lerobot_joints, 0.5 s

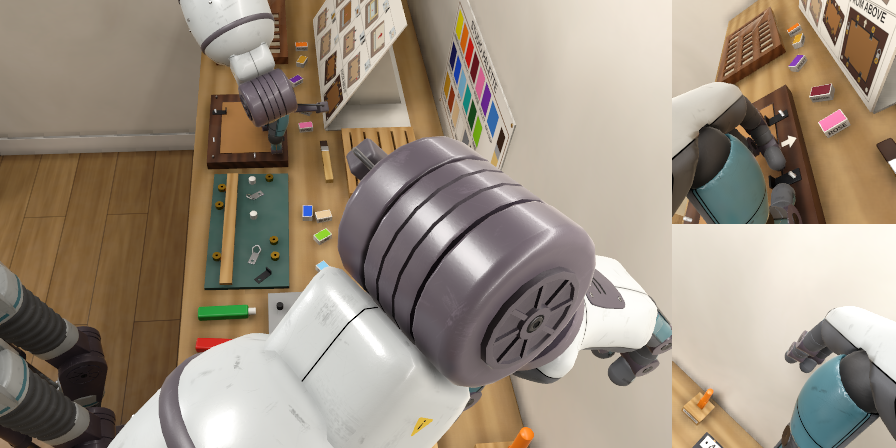R joints 26 75 20 111 76 -95 16, 518 -570 540, 0 0 -100, 100 0 0, 119, tips 21 -14 152, 30 130 154, 6 130 155. L joints 91 39 -126 106 -124 91 -17, 549 282 20, 1 5 -100, -13 -99 -5, 7, tips 24 -38 133, 27 -76 135, 9 -55 81. Torso joints 564. Base. Camera 285 -734 988, 25 60 -76, 94 -34 4
{"right_j1.pos": 25.5, "right_j2.pos": 74.6, "right_j3.pos": 19.7, "right_j4.pos": 111.3, "right_j5.pos": 76.4, "right_j6.pos": -95.2, "right_j7.pos": 15.5, "right_grip.pos": 100, "right_thumb_x.pos": 21.3, "right_thumb_y.pos": -13.6, "right_thumb_z.pos": 151.9, "right_index_x.pos": 30.0, "right_index_y.pos": 129.6, "right_index_z.pos": 153.6, "right_middle_x.pos": 5.7, "right_middle_y.pos": 130.3, "right_middle_z.pos": 154.5, "left_j1.pos": 91.0, "left_j2.pos": 38.7, "left_j3.pos": -126.3, "left_j4.pos": 106.3, "left_j5.pos": -123.5, "left_j6.pos": 91.0, "left_j7.pos": -17.3, "left_grip.pos": 6, "left_thumb_x.pos": 24.3, "left_thumb_y.pos": -38.1, "left_thumb_z.pos": 133.4, "left_index_x.pos": 26.7, "left_index_y.pos": -76.1, "left_index_z.pos": 135.4, "left_middle_x.pos": 9.0, "left_middle_y.pos": -54.8, "left_middle_z.pos": 81.3, "t1.pos": 564.4, "forward.pos": 0.0, "left.pos": 0.0, "turn_left.pos": 0.0}

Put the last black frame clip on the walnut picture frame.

{"right_j1.pos": 25.6, "right_j2.pos": 74.7, "right_j3.pos": 19.6, "right_j4.pos": 111.3, "right_j5.pos": 76.4, "right_j6.pos": -95.1, "right_j7.pos": 15.5, "right_grip.pos": 100, "right_thumb_x.pos": 21.2, "right_thumb_y.pos": -13.5, "right_thumb_z.pos": 151.9, "right_index_x.pos": 30.0, "right_index_y.pos": 129.5, "right_index_z.pos": 153.6, "right_middle_x.pos": 5.7, "right_middle_y.pos": 130.2, "right_middle_z.pos": 154.5, "left_j1.pos": 92.6, "left_j2.pos": 40.2, "left_j3.pos": -126.1, "left_j4.pos": 109.6, "left_j5.pos": -123.0, "left_j6.pos": 92.8, "left_j7.pos": -16.8, "left_grip.pos": 4, "left_thumb_x.pos": 24.3, "left_thumb_y.pos": -40.6, "left_thumb_z.pos": 133.0, "left_index_x.pos": 26.4, "left_index_y.pos": -75.9, "left_index_z.pos": 135.5, "left_middle_x.pos": 9.0, "left_middle_y.pos": -54.7, "left_middle_z.pos": 90.4, "t1.pos": 564.4, "forward.pos": -0.1, "left.pos": 0.2, "turn_left.pos": 0.0}
